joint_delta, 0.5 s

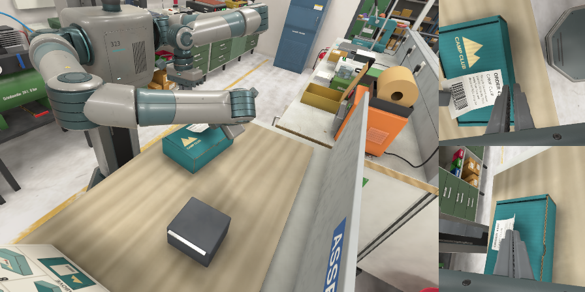R joints 96 22 -95 74 -39 89 -29, 572 -15 138, -56 44 -70, 78 -1 -63, 0. L joints 108 16 -93 124 -83 85 17, 448 -5 123, 16 0 -99, -99 2 -16, 7. Torso joints 633. Base. Camera 930 -551 584, -39 66 -64, 80 59 12

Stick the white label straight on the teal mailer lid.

R462468496413511546467516 L446511490375541506361502 B500500500
